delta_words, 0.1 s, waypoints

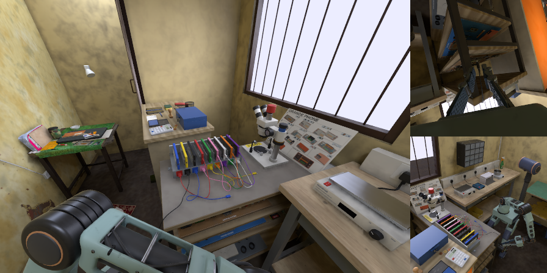R -226 678 274, 48 38 79, -85 0 52, 21. Base. Camera 1391, 0 48 88, 100 0 0

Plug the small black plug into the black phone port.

R right 4 down 2 away 4 tipaway 1 ccw 1 B500500500
